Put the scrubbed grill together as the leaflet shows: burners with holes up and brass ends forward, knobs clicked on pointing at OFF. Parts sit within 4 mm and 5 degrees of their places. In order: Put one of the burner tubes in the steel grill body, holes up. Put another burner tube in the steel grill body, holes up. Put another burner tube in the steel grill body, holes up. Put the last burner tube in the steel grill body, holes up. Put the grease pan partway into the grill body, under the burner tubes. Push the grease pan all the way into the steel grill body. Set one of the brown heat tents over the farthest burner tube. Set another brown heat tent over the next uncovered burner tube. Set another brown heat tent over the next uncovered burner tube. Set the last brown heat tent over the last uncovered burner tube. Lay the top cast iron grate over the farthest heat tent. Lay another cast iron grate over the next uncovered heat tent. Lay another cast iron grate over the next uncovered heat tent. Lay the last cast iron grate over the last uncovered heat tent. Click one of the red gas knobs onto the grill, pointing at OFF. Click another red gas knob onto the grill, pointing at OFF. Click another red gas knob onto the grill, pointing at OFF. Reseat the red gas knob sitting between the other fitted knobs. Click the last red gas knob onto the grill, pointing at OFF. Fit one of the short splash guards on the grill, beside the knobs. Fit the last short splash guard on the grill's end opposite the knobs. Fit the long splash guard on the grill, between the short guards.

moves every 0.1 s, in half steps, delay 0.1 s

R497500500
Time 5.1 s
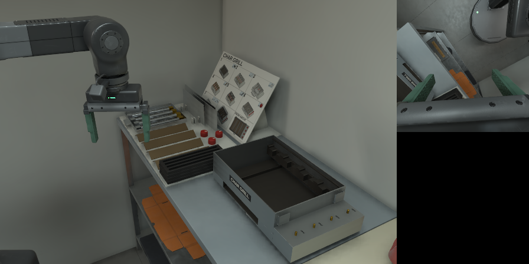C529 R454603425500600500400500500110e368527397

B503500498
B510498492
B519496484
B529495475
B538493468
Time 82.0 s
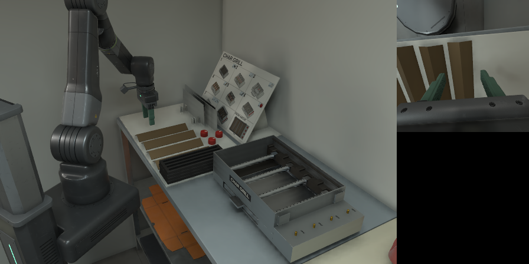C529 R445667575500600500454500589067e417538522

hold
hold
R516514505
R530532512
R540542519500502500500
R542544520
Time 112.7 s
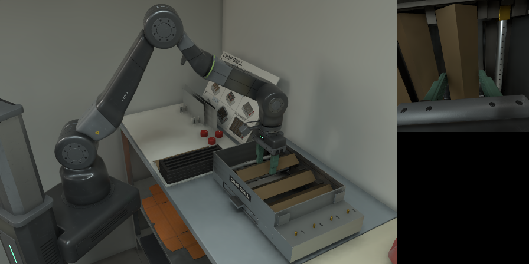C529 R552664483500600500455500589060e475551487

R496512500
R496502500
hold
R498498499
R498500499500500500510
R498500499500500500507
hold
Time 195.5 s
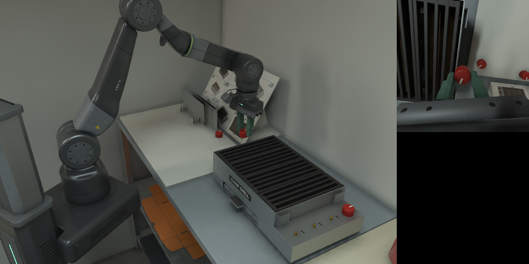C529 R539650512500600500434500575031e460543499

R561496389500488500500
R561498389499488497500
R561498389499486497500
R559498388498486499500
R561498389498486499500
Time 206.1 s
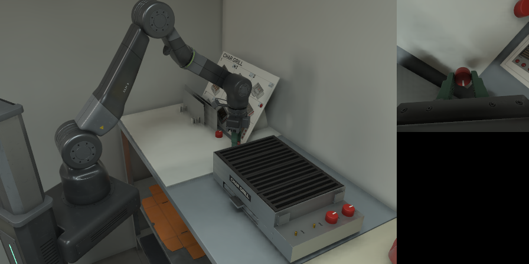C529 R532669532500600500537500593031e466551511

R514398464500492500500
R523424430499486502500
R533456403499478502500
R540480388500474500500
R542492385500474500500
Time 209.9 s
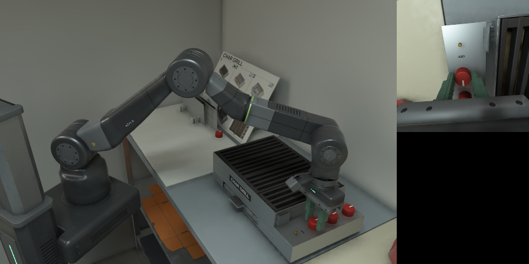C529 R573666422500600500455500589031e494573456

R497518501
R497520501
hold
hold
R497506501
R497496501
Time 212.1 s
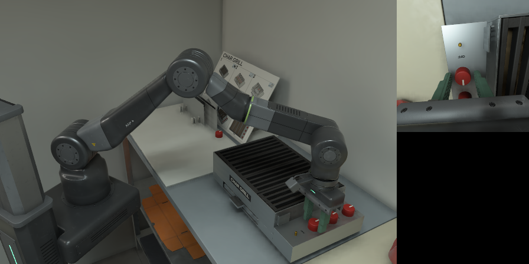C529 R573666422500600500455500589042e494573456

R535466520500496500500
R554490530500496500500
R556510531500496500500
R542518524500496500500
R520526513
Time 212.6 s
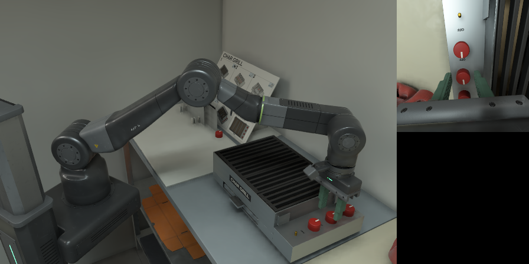C529 R585662428500600500452500588042e499581459

R505532503
R498520499
R497506501
hold
R497498501500500500496
hold
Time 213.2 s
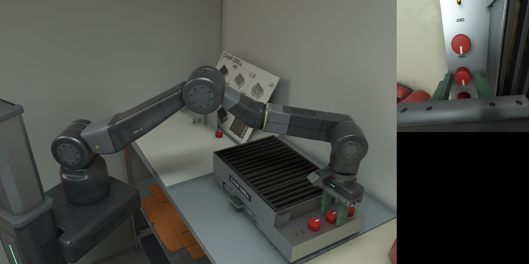C529 R587667429500600500451500587042e502586460

hold
hold
R497498501501500498496
hold
R497498501500500500496
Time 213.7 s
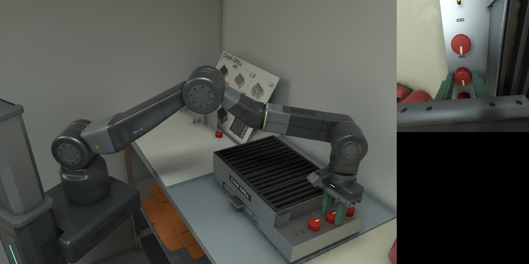C529 R587667429500600500451500587034e502585460

hold
R497498501500500500496
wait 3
R497498501500510500500
R497498501500518500500
R497498501500514500500
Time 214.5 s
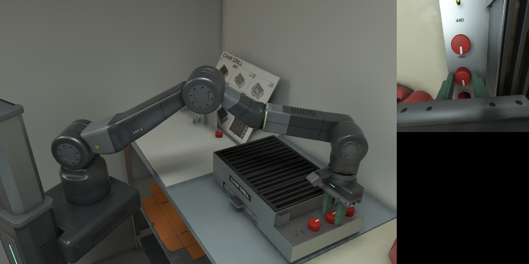C529 R587667429500600500454500589031e502585460

hold
hold
R497498501500500500490
hold
R497496501
R497492501
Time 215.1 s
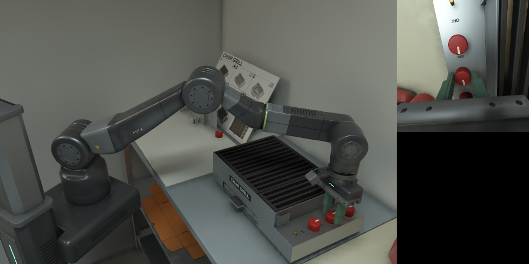C529 R587667429500600500459500591031e502586460

R497490501
R497486501
R497484501
R497480501
hold
hold
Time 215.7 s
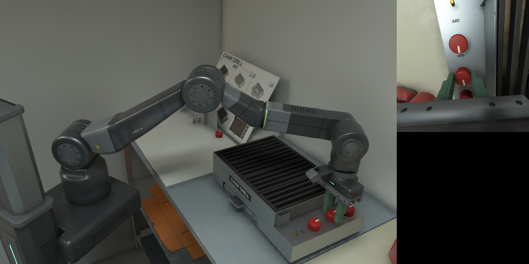C529 R587664429500600500459500591031e502585460

hold
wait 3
R497500501
hold
R497500501
hold
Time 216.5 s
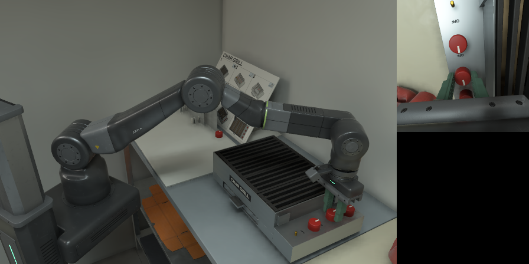C529 R587665429500600500459500591031e502585460

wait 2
R497494501500506500500
R497490501500510500500
R497490501500510500500
R497490501500508500500
R497492501500506500500
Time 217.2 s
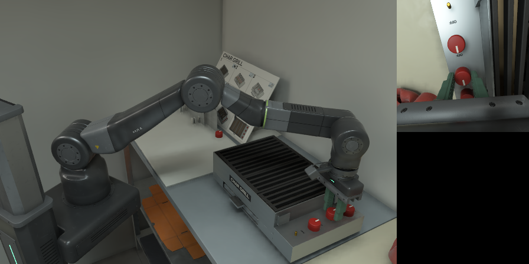C529 R587664429500600500464500593031e502585460

R497496501
hold
hold
R497502501
R497508501
R497510501
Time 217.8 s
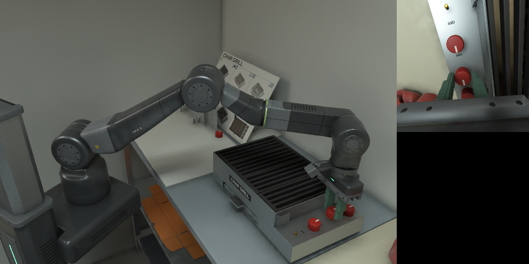C529 R587663429500600500467500594031e502585460

R498508499
R497506501
hold
hold
hold
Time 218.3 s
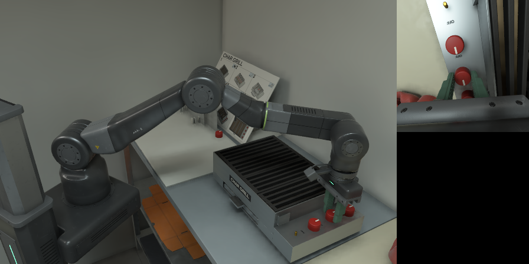C529 R587665429500600500467500594031e502585460

hold
hold
R499496502
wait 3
R497506501
R497516501
R497520501
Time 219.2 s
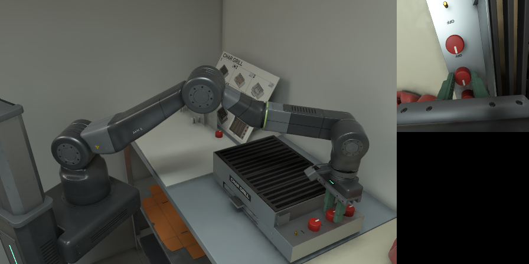C529 R587666429500600500467500594031e502585460

R497518501
R499520502
hold
hold
R499506502
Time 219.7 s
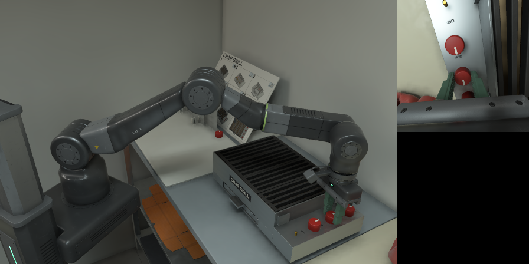C529 R587667429500600500467500594031e503586460

R499496502
R499494502
hold
hold
R499494502501500498511
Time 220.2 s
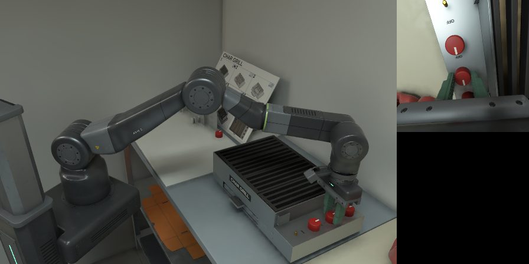C529 R587667429499600500467500594031e503586460

hold
hold
R499494502500500500500
hold
hold
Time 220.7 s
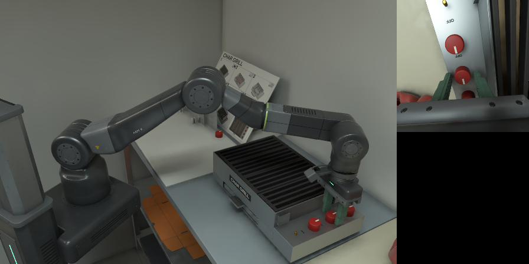C529 R587666429500600500467500594042e502586460

R496498500
hold
hold
hold
R497470501
R497440501
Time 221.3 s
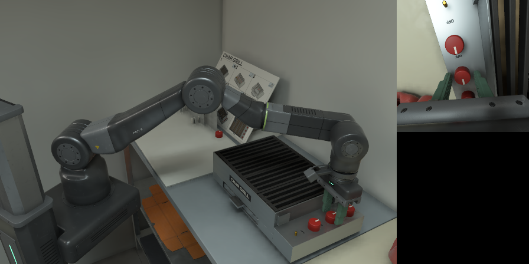C529 R587666429499600500467499594042e502586460

R496416502
R492408512500502500500
R475422546500512500500
R458448585500524500500
R447476606500530500500
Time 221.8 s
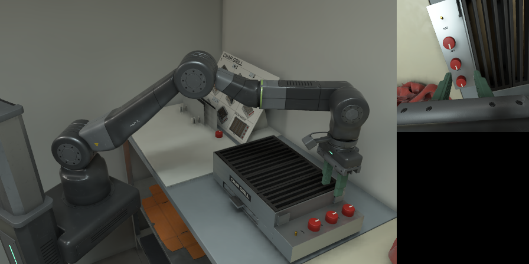C529 R584645436500600500473500596042e497576463

R444498611500530500500
R444508611500530500500
R444508611500530500500
R444508611502530501500
R444508614502532501500
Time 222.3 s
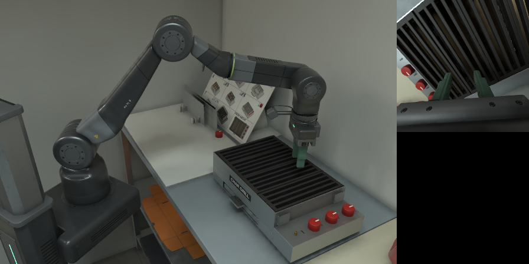C529 R569645467500600500502500600042e483557478

R445508612500532500500
R444508611500530500500
R444508611502530501500
R444508611502530501500
R444508611500530500500
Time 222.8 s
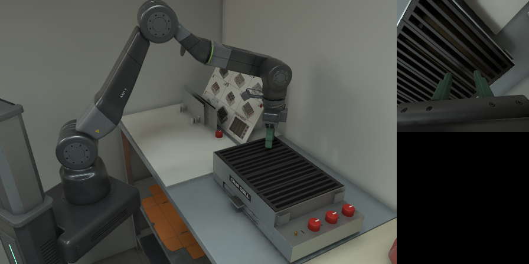C529 R554648498500600500532500595042e471549492

R444508611500532500500
R444508611502532501500
R444510611503530499500
R444508611501530498500
R442508610500532500500
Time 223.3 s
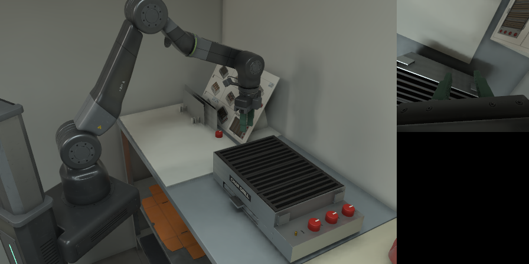C529 R539651529500600500558500581042e462546504

R444508611502532501500
R444510611502530501500
R446514608500530500500
R447522602500528500500
R456538584503522499500
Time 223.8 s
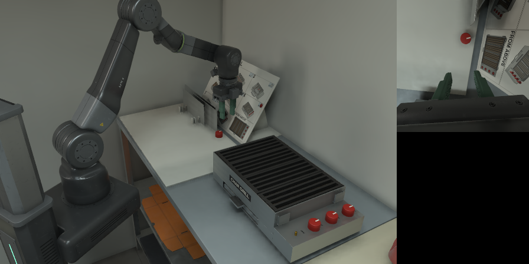C529 R524655560500600499580501561042e456548518

R469550561503518499500
R481550533
R491542514502504501500
R496524502
hold
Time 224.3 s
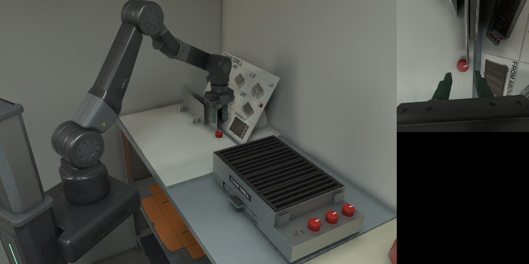C529 R518667572500600500586500551042e456554529

hold
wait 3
R499498497
hold
R499500497
hold
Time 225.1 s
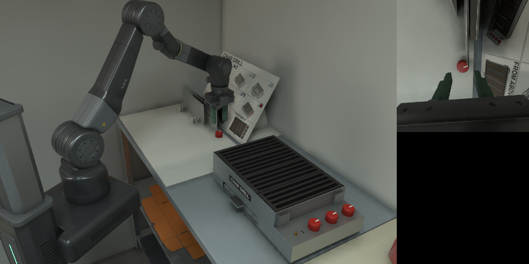C529 R518667572500600500586500551042e456554529

hold
hold
R498520499
R499542497
R499550497
R498546499
